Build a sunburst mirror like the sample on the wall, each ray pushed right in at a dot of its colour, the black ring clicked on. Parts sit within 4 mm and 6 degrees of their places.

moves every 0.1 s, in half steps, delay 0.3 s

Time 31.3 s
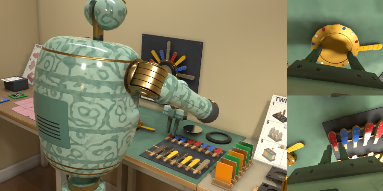C518 R539657593484597479580500440023e565602534 L487658629501600499573499432081e429563648

R507500507
hold
hold
R500498500500500500477
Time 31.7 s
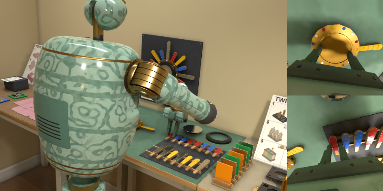C518 R540660594484597479580500441023e563603535 L487658629501600499573499432081e429563648

hold
hold
hold
R499490499
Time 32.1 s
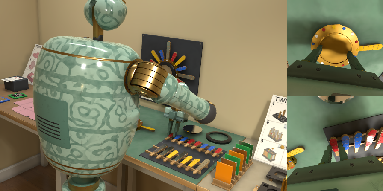C518 R540660595484597479580500441019e563603535 L487658629501600499573499432081e429563648

R499476499
R494468505500508500500
R486472518500524500500
R477480531500534500500
R469488541499538501500
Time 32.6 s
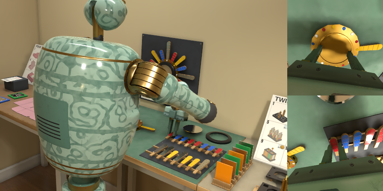C518 R540657595485597479580500441019e564602535 L487658629501600499573499432081e429563648

R466492549501540501500
R465496550501540501500
R465498550500540500500
R464498553500540500500
